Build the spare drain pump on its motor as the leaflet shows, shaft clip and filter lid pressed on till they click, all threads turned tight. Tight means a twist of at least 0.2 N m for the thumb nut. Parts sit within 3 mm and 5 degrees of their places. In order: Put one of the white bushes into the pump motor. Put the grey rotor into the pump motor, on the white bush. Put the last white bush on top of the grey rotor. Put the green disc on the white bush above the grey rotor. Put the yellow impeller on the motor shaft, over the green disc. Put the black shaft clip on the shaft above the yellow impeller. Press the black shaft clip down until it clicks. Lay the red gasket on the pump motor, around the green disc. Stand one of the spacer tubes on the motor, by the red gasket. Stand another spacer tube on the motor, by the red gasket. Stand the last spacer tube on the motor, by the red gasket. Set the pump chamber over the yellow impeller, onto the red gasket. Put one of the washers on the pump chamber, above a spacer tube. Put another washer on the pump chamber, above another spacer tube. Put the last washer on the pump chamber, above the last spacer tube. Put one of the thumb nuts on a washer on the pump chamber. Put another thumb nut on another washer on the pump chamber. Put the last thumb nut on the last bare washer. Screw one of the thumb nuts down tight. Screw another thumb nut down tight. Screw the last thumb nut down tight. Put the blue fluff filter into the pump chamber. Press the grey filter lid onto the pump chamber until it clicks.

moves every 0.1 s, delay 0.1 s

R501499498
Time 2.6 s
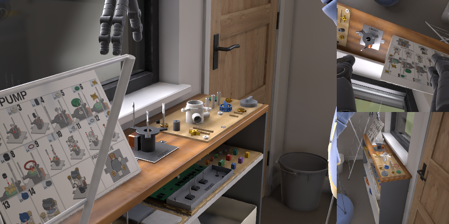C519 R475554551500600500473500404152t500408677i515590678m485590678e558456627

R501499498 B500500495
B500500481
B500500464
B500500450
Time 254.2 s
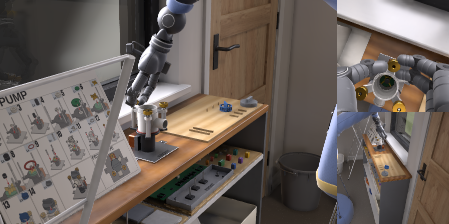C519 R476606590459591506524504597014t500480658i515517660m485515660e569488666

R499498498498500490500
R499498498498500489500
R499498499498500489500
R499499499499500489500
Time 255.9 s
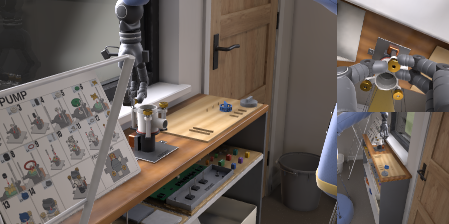C519 R475606590502600499525500597014t500480658i515517660m485515660e559491654

R500502498
R500502498
R500502499
R500502499
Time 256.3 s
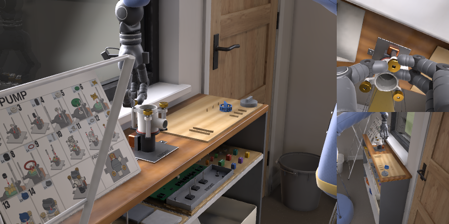C519 R475607590502600499525500597014t500480658i515517660m485515660e559492654

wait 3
Rt500501500m500498499
Rt500499500i500499500m500499500
Rt500498500i500502500m500502500
Rt500497500i500503500m500503500
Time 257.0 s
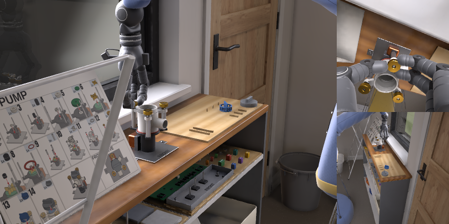C519 R475608590502600499525500597015t500479658i515517660m485516661e559492654

Rt500496500i500505500m500504500
Rt500496500i500506500m500508500
Ri500504500
hold
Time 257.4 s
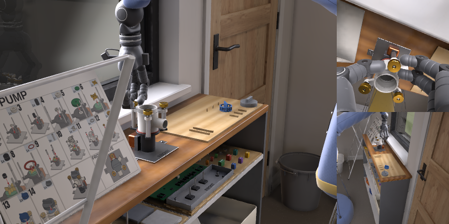C519 R475608590502600499525500597025t500475658i515523660m485522660e558492654

Ri500501500
hold
R501497499
R501494499m500499499
R500490498
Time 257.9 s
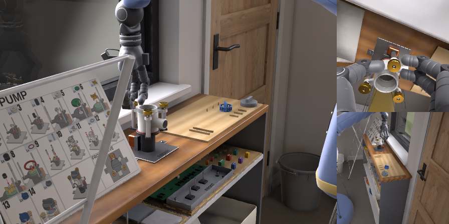C519 R475608590502600499525500597029t500474658i515524660m485525661e559492654

R500487498
R500489498
R501493499
hold
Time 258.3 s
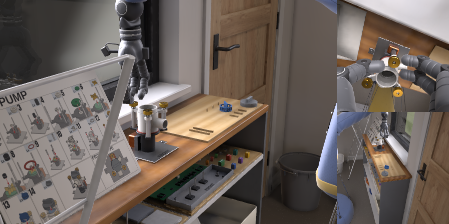C519 R475604590502600499525501597028t500474658i515524660m485524660e560490654

R500499499
hold
Rt500498503i500503503m500503503
Rt500484514i500516513m500516513
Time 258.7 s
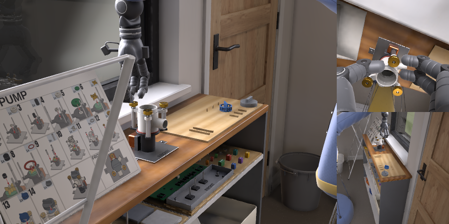C519 R475603590502600499525500597028t500474658i515524660m485524660e560489654

Rt500463520i500540520m500540520
Rt500448515i500550515m500550515
Rt500454504i500543505m500543505
Rt500472498
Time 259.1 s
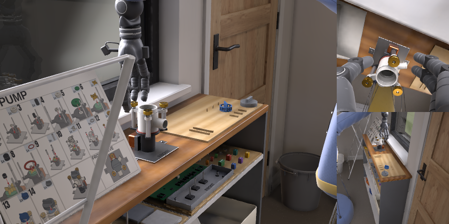C519 R475603590502600499525500597102t500438679i515562680m485562680e560489654

Rt500487497i500514497m500515497
Rm500508498
Ri500505499
R501498498500503500500t500508500i500492500m500491500
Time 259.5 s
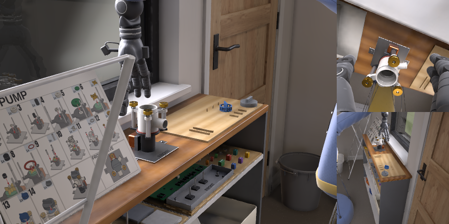C519 R475603590502600499525500597152t500409677i515588678m485589678e560489654

R501496498501507500500t500513500i500488500m500487500
R500495499501511501500t500512500i500489500m500488500
R500493499501516501500t500509499i500490499m500489499e501500501
R501493499501517501500t500506500i500489500m500489500e503493497
